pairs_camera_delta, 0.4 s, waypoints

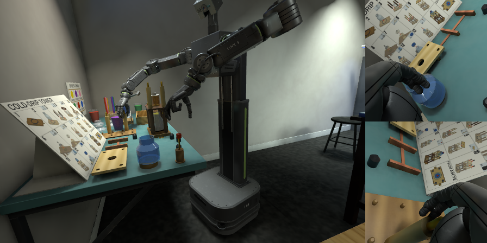R -370 -37 1056, 8 97 23, -32 25 -92, 38, tips 13 14 104, 20 65 106, 5 65 106, -8 34 55, -18 33 50. L -11 -20 624, 8 97 24, 100 -8 1, 65, tips 13 0 105, 20 -78 105, 5 -78 105, -8 -34 55, -18 -33 50. Base. Camera 1032, -7 -97 -24

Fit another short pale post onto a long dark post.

R: grip=-12 thumb thumb_x=+0 thumb_y=+5 thumb_z=+0 index index_x=+0 index_y=-7 index_z=+0 middle middle_x=+0 middle_y=-7 middle_z=+0 ring ring_x=+0 ring_y=+0 ring_z=+0 little little_x=+0 little_y=+0 little_z=+0 | L: position x=+0 y=+0 z=+0 grip=+1 thumb thumb_x=+0 thumb_y=+0 thumb_z=+0 index index_x=+0 index_y=+0 index_z=+0 middle middle_x=+0 middle_y=+0 middle_z=+0 ring ring_x=+0 ring_y=+0 ring_z=+0 little little_x=+1 little_y=+0 little_z=-1 | base forward=+0 left=+0 turn_left=+0.0
